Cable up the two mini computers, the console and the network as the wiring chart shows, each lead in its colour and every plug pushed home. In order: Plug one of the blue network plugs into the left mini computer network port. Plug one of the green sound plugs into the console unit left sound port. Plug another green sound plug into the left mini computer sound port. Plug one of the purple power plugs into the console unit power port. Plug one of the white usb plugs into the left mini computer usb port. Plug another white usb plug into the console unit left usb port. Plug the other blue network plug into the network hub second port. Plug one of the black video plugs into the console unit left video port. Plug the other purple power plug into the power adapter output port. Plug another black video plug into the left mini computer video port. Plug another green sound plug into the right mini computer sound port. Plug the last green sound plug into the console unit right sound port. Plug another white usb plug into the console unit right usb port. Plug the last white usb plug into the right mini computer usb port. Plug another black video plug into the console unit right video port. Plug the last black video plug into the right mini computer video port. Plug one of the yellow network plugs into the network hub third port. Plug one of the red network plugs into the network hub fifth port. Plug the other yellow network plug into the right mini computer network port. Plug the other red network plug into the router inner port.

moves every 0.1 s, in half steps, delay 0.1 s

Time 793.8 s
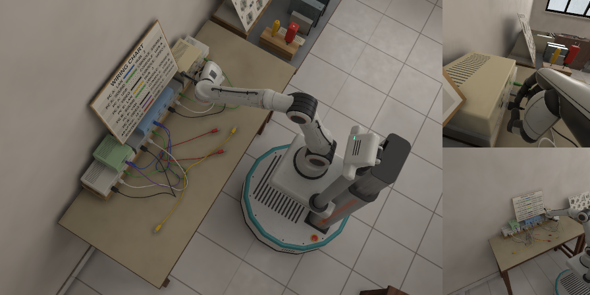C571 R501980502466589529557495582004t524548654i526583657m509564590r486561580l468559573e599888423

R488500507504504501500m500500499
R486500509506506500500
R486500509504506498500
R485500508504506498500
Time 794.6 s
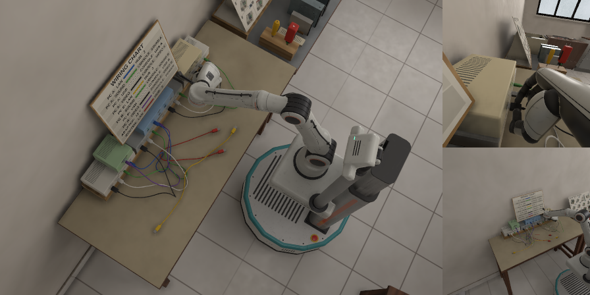C571 R499980503469588536564491576004t520549653i526584657m509564589r486561580l469560573e594891424

hold
R490500510501500499500
R492500509
hold
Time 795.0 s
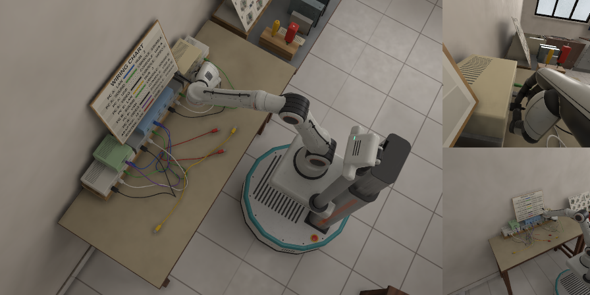C571 R499980504470588537565491575004t520549654i526584657m509564589r486561580l469560573e592892424

hold
R500500503t504515494i503484492
Rt500501500i500499500
Rt500499500i500501500
Rt500498500i500502500
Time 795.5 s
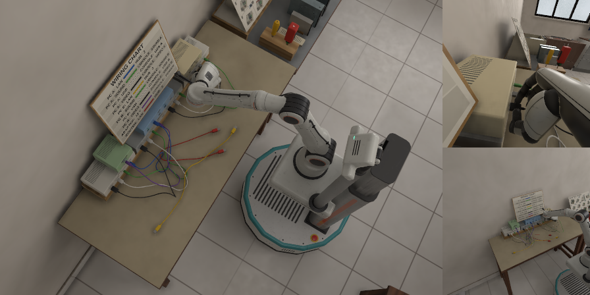C571 R499980504470588537565490576004t520548654i526584658m509564589r486561580l469560573e593891424

R503502500t501498500i500502500
R510496495t500497500i499502500
R524478484500498500500t502494500i499507499m500499506r500497504l501497503
R539458470499494501500t503495501i499506499m500499508r500498504l500498504
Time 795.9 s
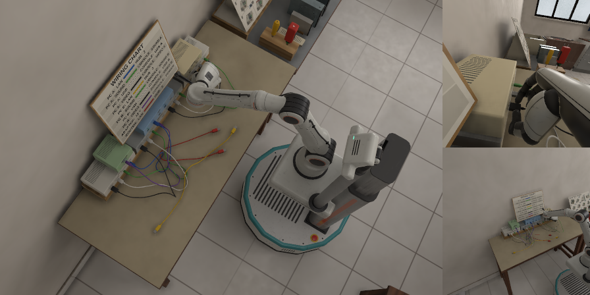C571 R500980503470588537565490576009t520545654i525587658m509564589r486561580l469559573e593891424

R556450452496488504500t503499501i499503500m500499508r500498509l501498508
R569456436493480504500t502502500i500499500m500500509r500499507l501499506
R571464427492476503500m500500508r500500505l500500503
R568470424490474502500t501501500r500500503l500500502
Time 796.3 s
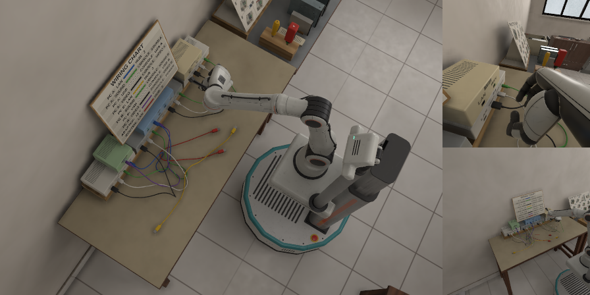C571 R512970491463588531555494583012t523543654i524591657m509562601r486558590l470556581e611883417

R552474415492474500500r500500503l500500502
R532478407493476499500i500499500m500500501l501499503
R508484401494476497500r500499502
R488488396496476499500
